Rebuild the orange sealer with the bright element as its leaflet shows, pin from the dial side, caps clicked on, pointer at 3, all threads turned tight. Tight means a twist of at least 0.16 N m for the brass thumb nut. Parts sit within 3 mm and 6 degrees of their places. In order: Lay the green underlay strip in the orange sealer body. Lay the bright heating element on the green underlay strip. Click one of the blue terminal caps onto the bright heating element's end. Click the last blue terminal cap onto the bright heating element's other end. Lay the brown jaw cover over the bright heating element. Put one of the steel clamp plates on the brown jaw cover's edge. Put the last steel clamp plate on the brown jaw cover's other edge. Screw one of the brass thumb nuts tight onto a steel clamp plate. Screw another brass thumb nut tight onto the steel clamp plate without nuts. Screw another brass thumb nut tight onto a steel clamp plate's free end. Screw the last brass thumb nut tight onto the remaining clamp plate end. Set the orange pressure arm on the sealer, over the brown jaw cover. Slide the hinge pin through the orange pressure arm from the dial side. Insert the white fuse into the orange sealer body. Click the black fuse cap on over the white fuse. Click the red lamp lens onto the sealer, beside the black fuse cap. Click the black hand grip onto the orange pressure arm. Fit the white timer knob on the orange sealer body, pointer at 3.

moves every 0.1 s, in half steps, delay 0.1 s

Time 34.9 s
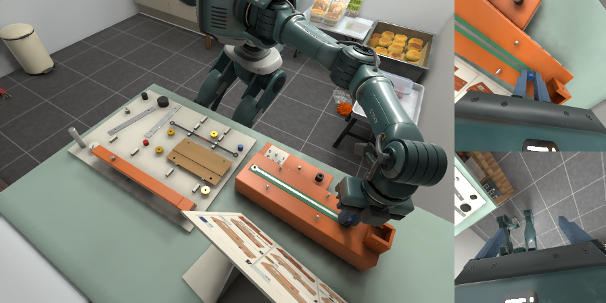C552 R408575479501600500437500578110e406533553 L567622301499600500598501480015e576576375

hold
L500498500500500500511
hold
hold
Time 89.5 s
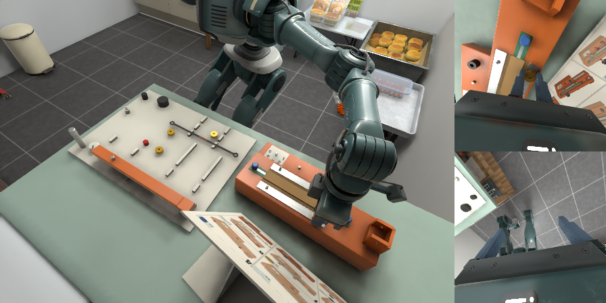C552 R408575479501600500437500578110e406532553 L551621303500600500447500415021e574578373

L500498500502610501500
L500498500502592501500
L500498500500560500510
Re500502500 L500498500500490500500e503492502
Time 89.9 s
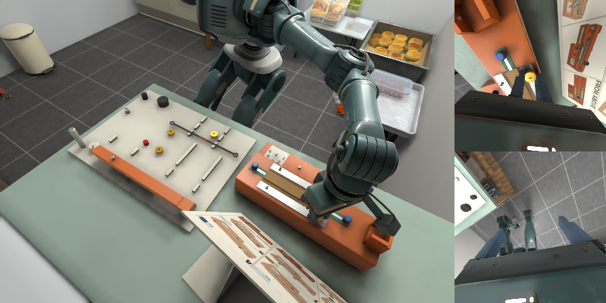C552 R408575479501600500437500578110e406532553 L551621302499600500404500471021e574578373

L500498500498424499500
L500500500498392499500
L502502501501386498500
L502500501500384500500
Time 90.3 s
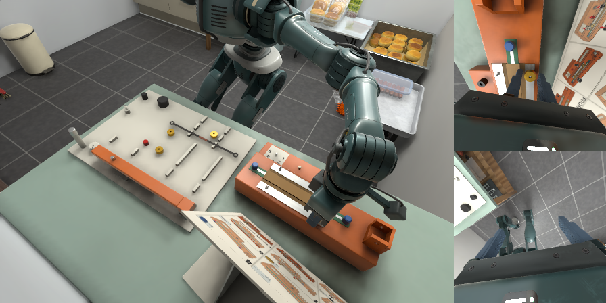C552 R408575480501600500437500578110e406532553 L551621303500600500432500427031e574577373

L500500500500384500500
L500500500498386499500
L500500500498386499500
L500500500500386500500
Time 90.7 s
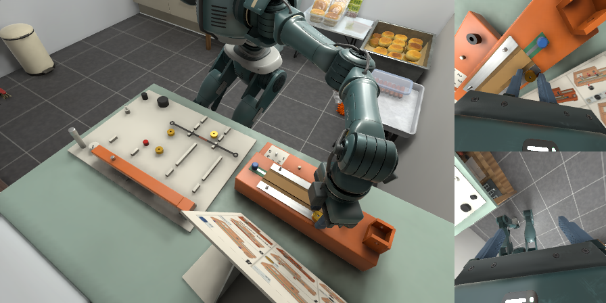C552 R408575479501600500437500578110e406532553 L551621303500600500509500400031e574577373

L500500500500384500500
L500500500500386500500
L499500502498386499500
L500500500499384497500
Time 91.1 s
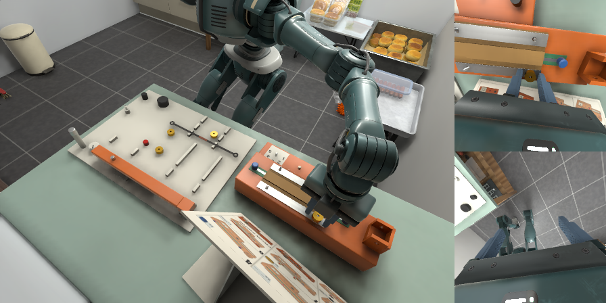C552 R408575480501600500437500578110e406532553 L551621303499600500580501439031e574577373

L500500500501384498500
L500500500500386500500
L500500500498386499500
L500500500498384499500
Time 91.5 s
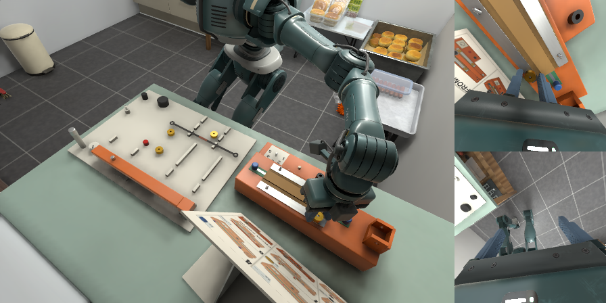C552 R408575479501600500437500578110e406532553 L551621303500600500598500519031e574578373

L500500500498384499500
L500500500500384500500
Re500502500 L500500500500384500500e498494499
L500500500500386500500
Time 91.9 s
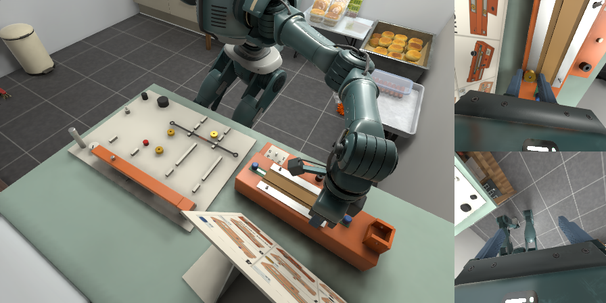C552 R408575480501600500437500578110e406532553 L551621303500600500542500591031e574578373

L500500500498386499500
L500500500501386498500
L500500500501388498469
L500500500500408500500
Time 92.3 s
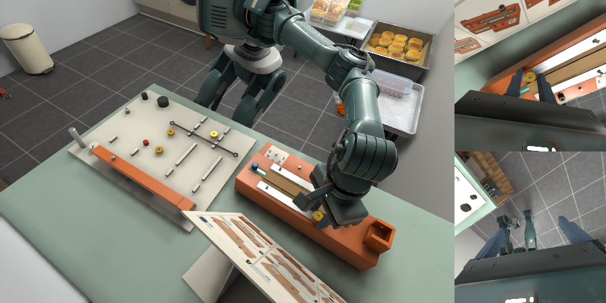C552 R408575480501600500437500578110e406532553 L551621303500600500471499596031e574577373

L500500500498440499500
L500500500500510500500
L500500500500576500500
L500500500502608501500
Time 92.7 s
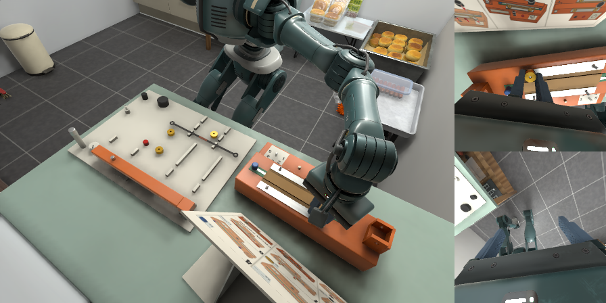C552 R408575480501600500437500578110e406532553 L551621302500600500453500588022e574578373

L500500500502616501500
L500500500502616501500
L500500500502614501500
L499500502502614501500
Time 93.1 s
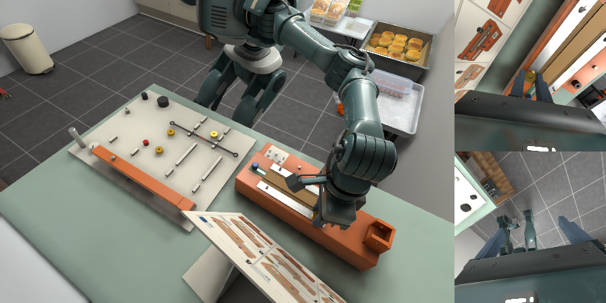C552 R408575480501600500437500578110e406532553 L551621302500600500535500594022e574578373

L500500500502614501500
L500500500502616501500
L500500500502614501500
L500500500502616501500
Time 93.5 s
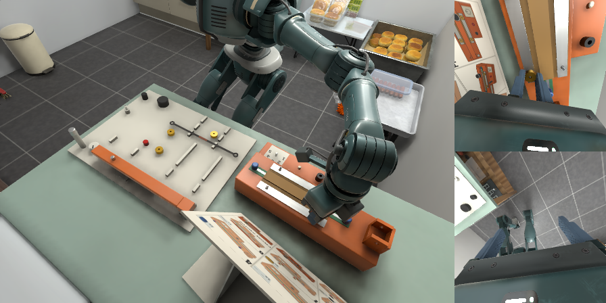C552 R408575480501600500437500578110e406532553 L551621302500600500593500537022e574578373

L500500500502614501500
L500500500502614501500e504494500
L500500500501614503500
L500500500501616503500
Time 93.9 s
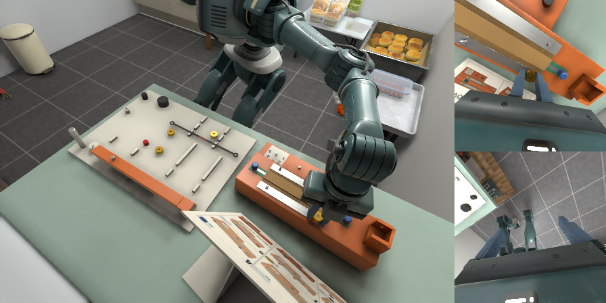C552 R408575479501600500437500578110e406532553 L551621303500600500590500456022e574578373

L500500500502614501500
L499500502502614501500
L499500502502614501500
L500500500502616501500
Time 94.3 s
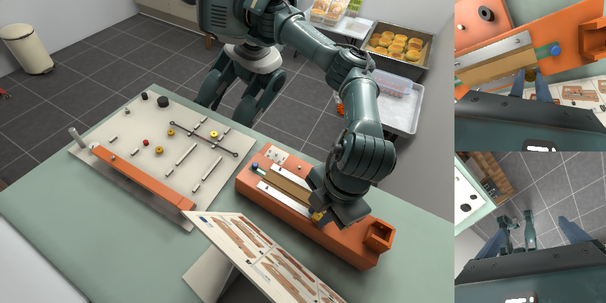C552 R408575479501600500437500578110e406532553 L551621303500600500528500404022e574577373

L500500500503616502500
L500498500503614502500
L500498500502614501500
L499498502502614501500
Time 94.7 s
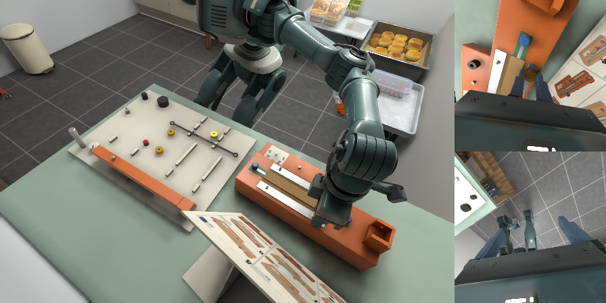C552 R408575479501600500437500578110e406532553 L551621303499600500447500415022e574577373

L500498500502612501500
L500498500500592500500
L500498500500566500500
L500498500500538500500
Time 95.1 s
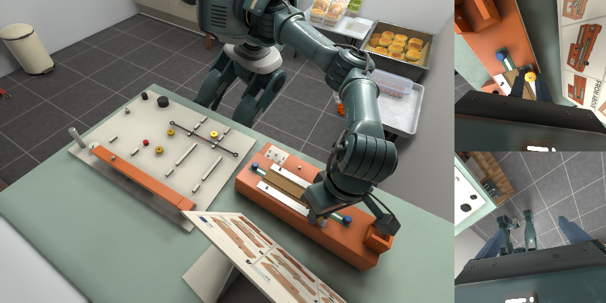C552 R408575479501600500437500578110e406532553 L551621303500600500404500471022e574578373

hold
hold
hold
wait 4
L500496500500454500510
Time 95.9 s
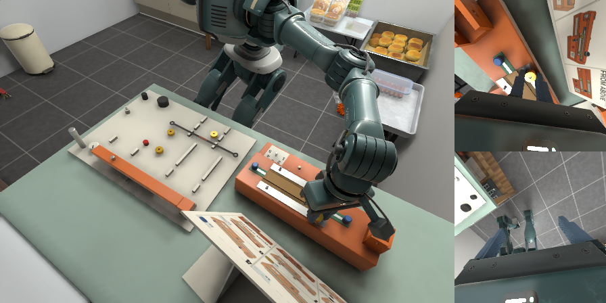C552 R408575479501600500437500578110e406532553 L551621303500600500402500482022e574578373

L500496500500406500500
L499500502501388498500
L499502502499386497500
L500500500498386499500
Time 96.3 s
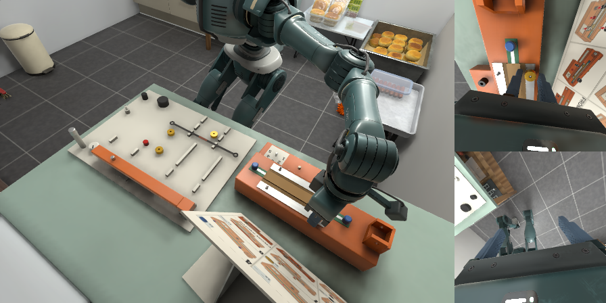C552 R408575479501600500437500578110e406532553 L551621303500600501432500427032e573578373

L502500501498386499500
L502500501500384500500
L500500500500384500500
L500500500498386499500
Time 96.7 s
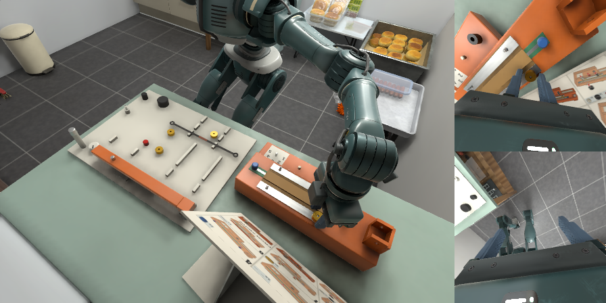C552 R408575480501600500437500578110e406532553 L551621303500600500509500400032e574578373

L500500500498386499500
L500500500500384500500
L500500500500384500500
L500500500499386497500
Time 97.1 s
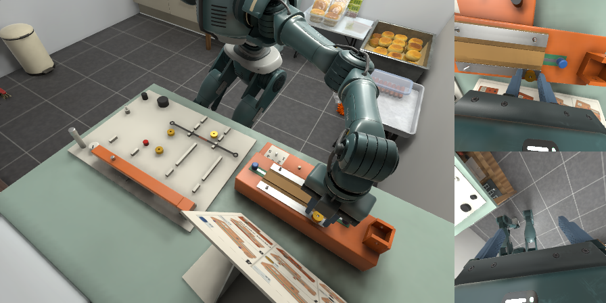C552 R408575480501600500437500578110e406532553 L551621303499600500586501449032e574578373

L500500500499386497500
L498500499500386500500
L500500500500384500500
L500500500498384499500
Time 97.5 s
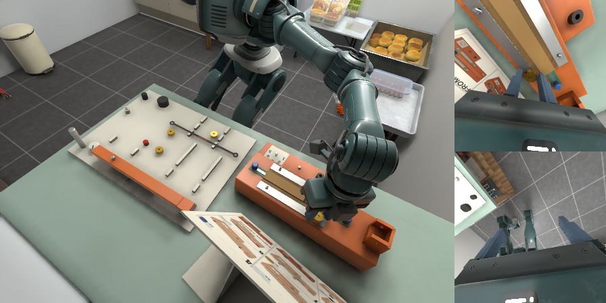C552 R408575480501600500437500578110e406532553 L551621303499600501598500519032e573579373

L500500500498386499500
L500500500498386499500
L500500500500384500500e501496498
L500500500500386500500
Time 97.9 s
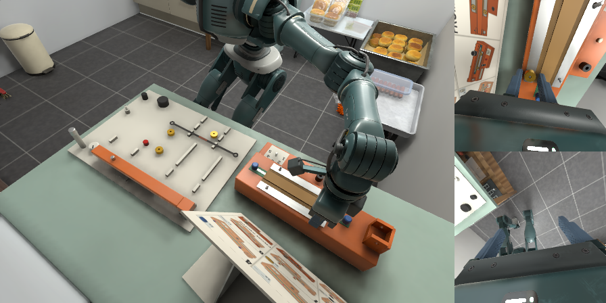C552 R408575480501600500437500578110e406532553 L551621303500600500552500586032e574579373

L500500500500384500500
L500500500501384498500
L500500500501390498468
L500500500498410499500
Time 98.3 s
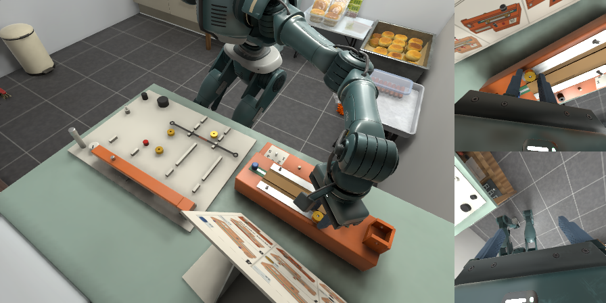C552 R408575480501600500437500578110e406532553 L551621303500600501461499592028e573579373

L500500500498434499500
L500500500500464500500
hold
hold
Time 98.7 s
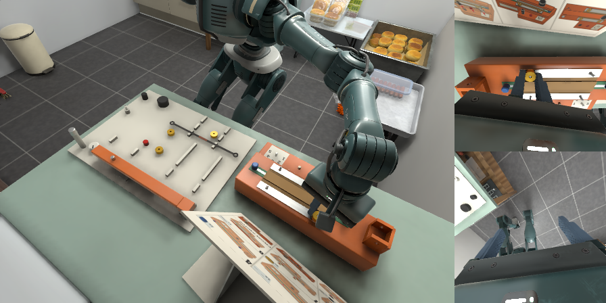C552 R408575480501600500437500578110e406532553 L551621303500600500435500576020e574579373

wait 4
L500502500
hold
hold
L500502500502542501500
L500502500502584501500
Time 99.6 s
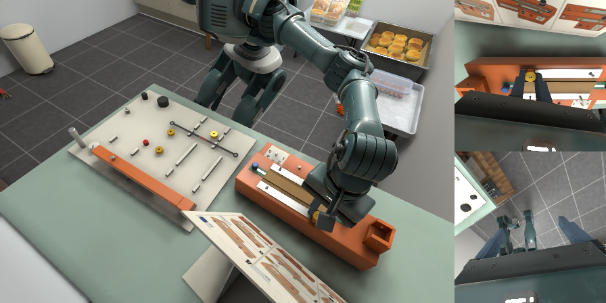C552 R408575480501600500437500578110e406532553 L551621302500600500437500578020e573579373

L500502500502602501500
L500502500502602501500
L500502500502604501500
L500502500502604501500
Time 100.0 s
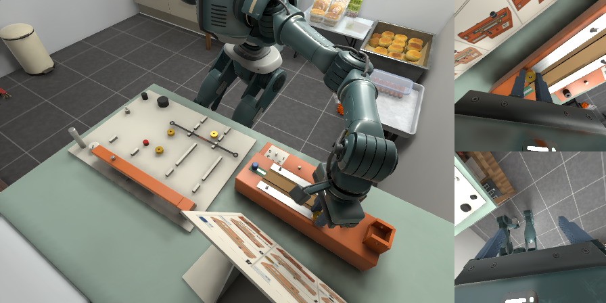C552 R408575480501600500437500578110e406532553 L551621302500600500505500600020e573579373

L500502500502604501500
L500502500502604501500
L500502500502604501500
L500502500502602501500
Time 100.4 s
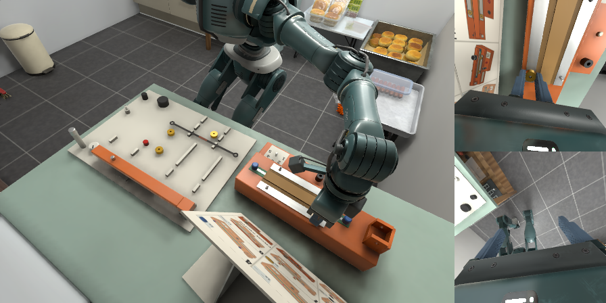C552 R408575480501600500437500578110e406532553 L551621302500600500573500568020e573579373

L500502500502602501500
L500502500502604501500
L500502500500604500500
L500502500500604500500
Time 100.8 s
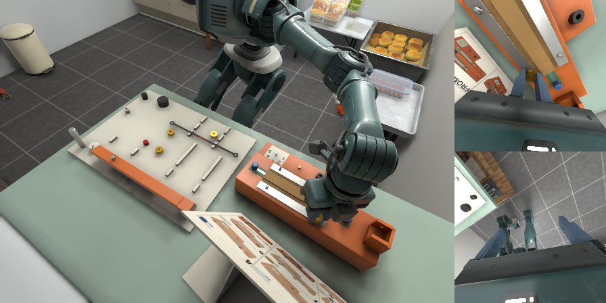C552 R408575480501600500437500578110e406532553 L551621302500600500600500500020e573579373

L500500500502604501500e504494500
L500500500502602501500
L500500500502602501500
L500500500502602501500
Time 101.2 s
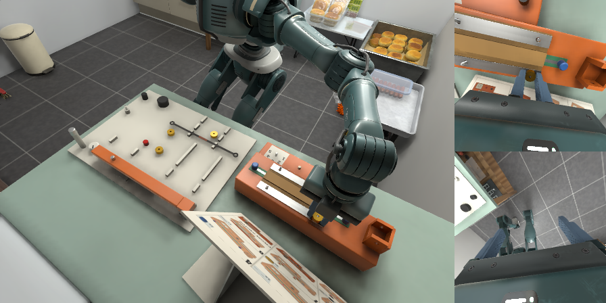C552 R408575480501600500437500578110e406532553 L551621302500600500573500432020e574578373

L500500500502586501500
L500500500502568501500
L500500500502556501500
L500500500502554501500
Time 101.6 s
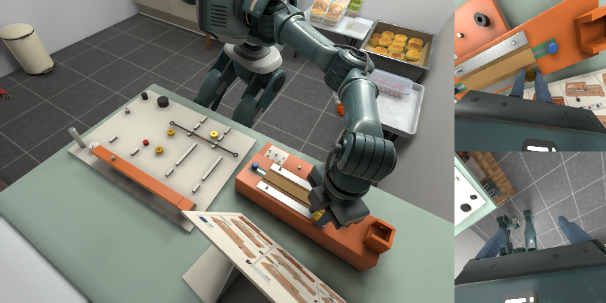C552 R408575480501600500437500578110e406532553 L551621302500600500523500403020e574578373

L500500500502554501500
L500500500502556501500
L500500500502558501500
L500500500502556501500
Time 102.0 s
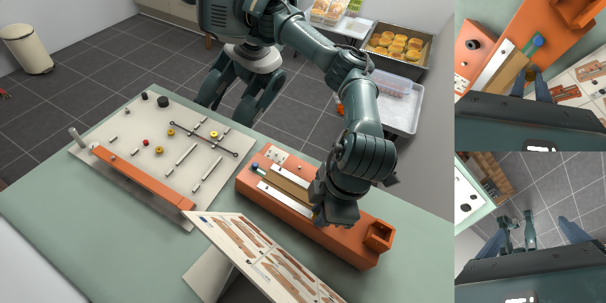C552 R408575480501600500437500578110e406532553 L551621302500600500484500401020e574578373

L500500500502542501500
L500500500500528500500
L500500500500492500500
hold
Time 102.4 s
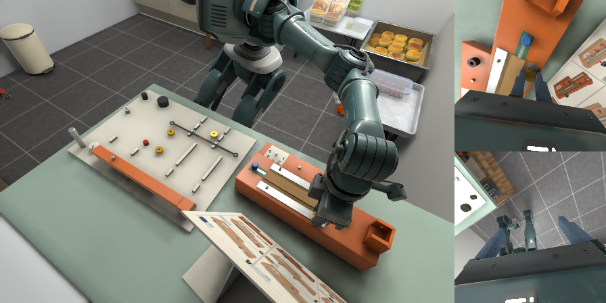C552 R408575479501600500437500578110e406532553 L551621302500600500460500409020e574578373

hold
hold
hold
L500500500500498500511
hold
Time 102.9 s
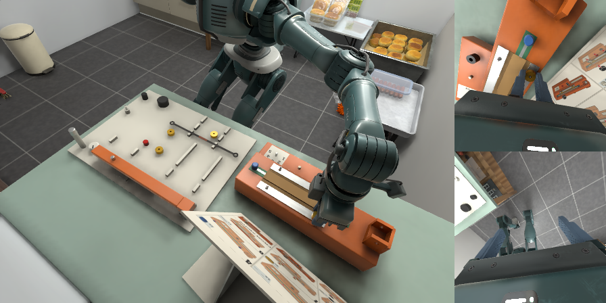C552 R408575480501600500437500578110e406532553 L551621302499600500466500406021e574578373

hold
hold
L500496500
L499486502500498500500
L492474509500490500500
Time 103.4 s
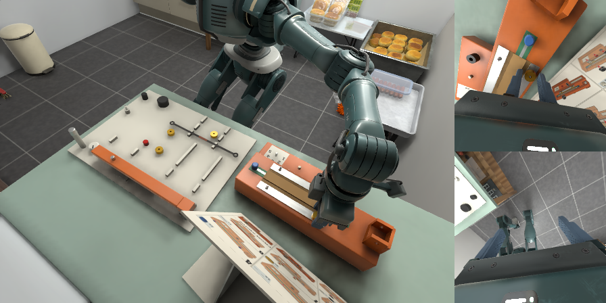C552 R408575480501600500437500578110e406532553 L551621302499600500466500406031e574578373

L474462529500470500500
L458460549498448499497
L446470565498430499500
L438482574500418500500
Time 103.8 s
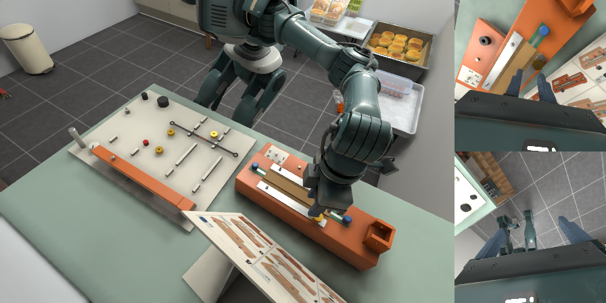C552 R408575479501600500437500578110e406532553 L546614308500600500486499401030e577577375

L433490578502414501500
L432496580502414501500
L432502582500414500500
L433506581499414502500
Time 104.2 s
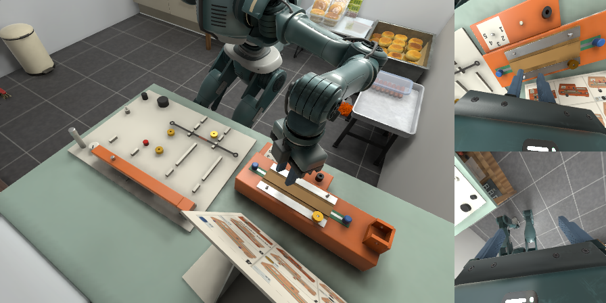C552 R408575480501600500437500578110e406532553 L532611325500600500545500411028e582575378

L432508580499412502500
L432510580501412503500
L430514579501414503500
L432516580501414503500
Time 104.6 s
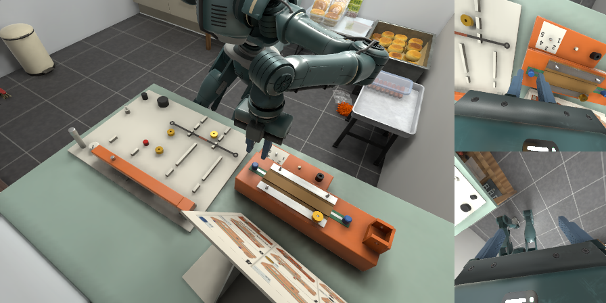C552 R408575480501600500437500578110e406532553 L518613342500600499589500455028e582575379

L433520578499416502500
L434524576499416502500
L434530576501416503500
L438536574503420502500e456514476
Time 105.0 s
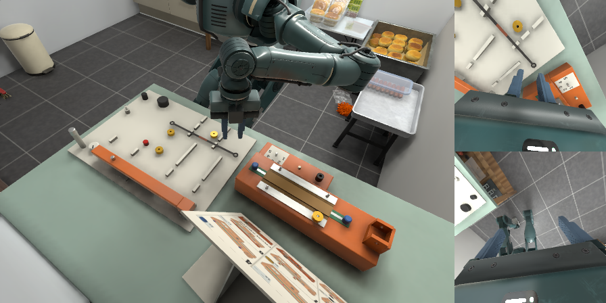C552 R408575480501600500437500578110e406532553 L504617359500600498599501514028e577578375

L444542564502430501500
L458540549499446502500
L477536528501468503500
L492526512502486501500
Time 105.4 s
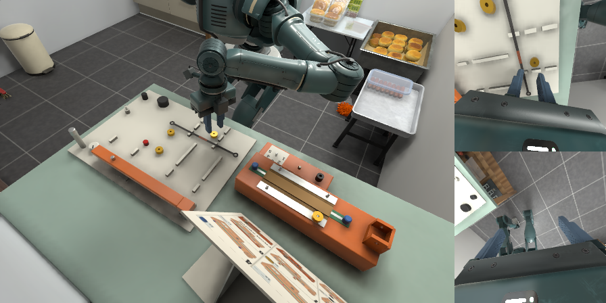C552 R408575480501600500437500578110e406532553 L493625373500600499580501560028e568582371

L497514505
L499504502
hold
hold
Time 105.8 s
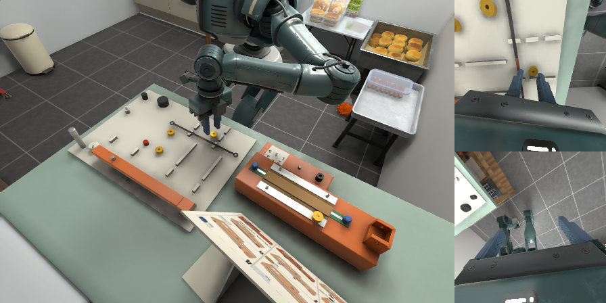C552 R408575480501600500437500578110e406532553 L492628375499600499576501565028e567583370

Re503510499 L507506504e506510502
L510514507503502499500
L508522505
L504526500
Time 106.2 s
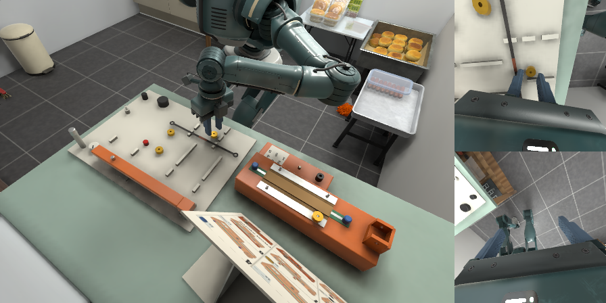C552 R408575480501600500437500578110e406533553 L493630375499600500577500564028e568584371

L502526501
L500518500
L498510499
L498506499
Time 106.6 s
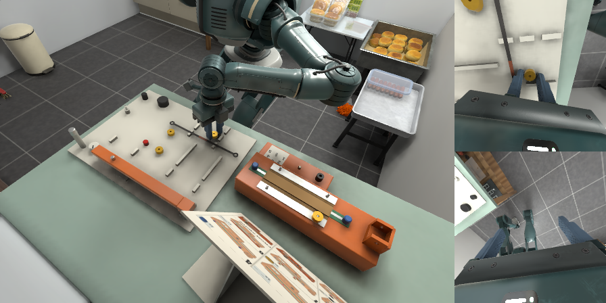C552 R408575480501600500437500578110e406533553 L494635376500600501577500564028e569585371

L500502500
hold
L500500500500500500472
hold
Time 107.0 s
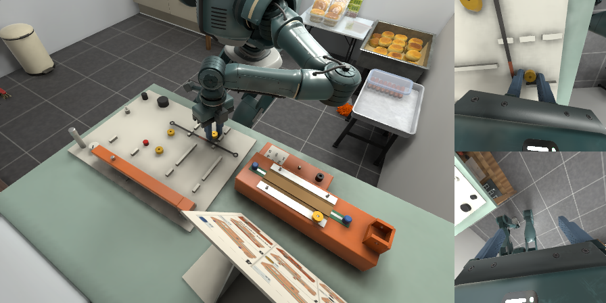C552 R408575480501600500437500578110e406533553 L494636376500600501577500564028e569585371

L500500500
hold
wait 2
L501488498
L505474496500496500500
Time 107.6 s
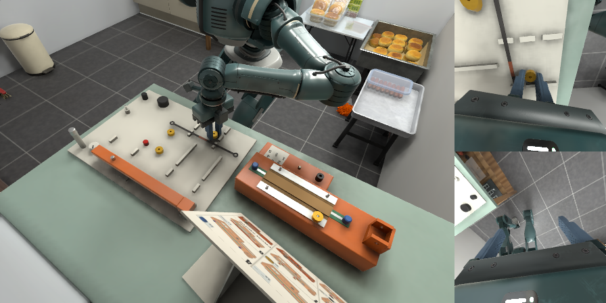C552 R408575480501600500437500578110e406533553 L493636376500600501577500564022e569585371

L516452486500488500500
L530440472500480500500
L548436455500468500500
L562444445500458500500
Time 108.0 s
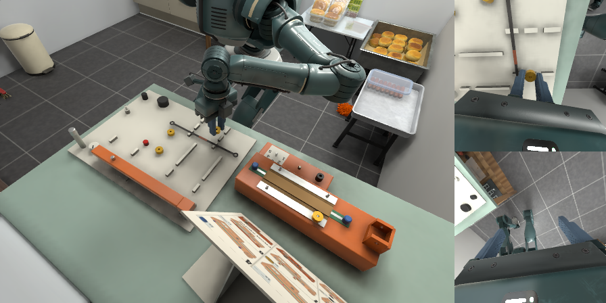C552 R408575480501600500437500578110e406533553 L497627372499600500571500570022e572582372

L570454436500450500500
L573464431500448500500
L575472429498446499500
L573478428498446499500
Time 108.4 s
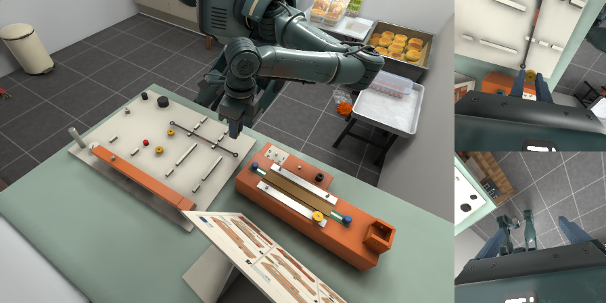C552 R408575480501600500437500578110e406533553 L511617359499600501544500590022e582577378

L576486428500446500500
L575492429500448500500
L571500434498450499500
L561508442498456499500
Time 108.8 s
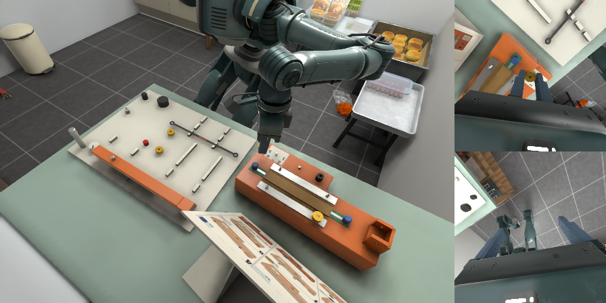C552 R408575480501600500437500578110e406533553 L526613344499600500505500600022e589574384

L541514462498470499500
L522518481500484500500
L510512492
hold
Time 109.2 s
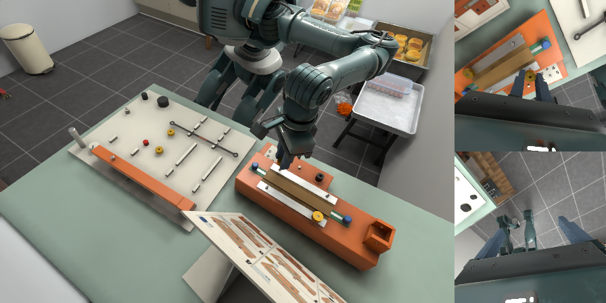C552 R408575480501600500437500578110e406533553 L536616335499600500482500598022e591573385

hold
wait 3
L497500501
hold
hold
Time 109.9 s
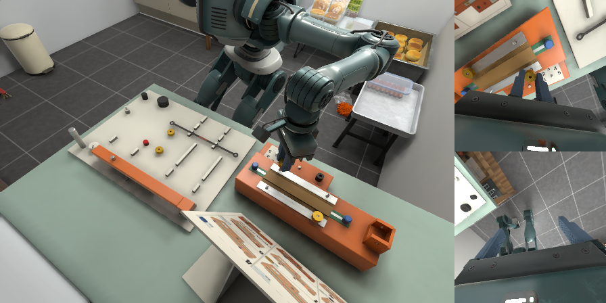C552 R408575480501600500437500578110e406533553 L536616335499600500481500598022e591573386

hold
L499502502
L501506503502500501500
L501510503503500502500
L502512501
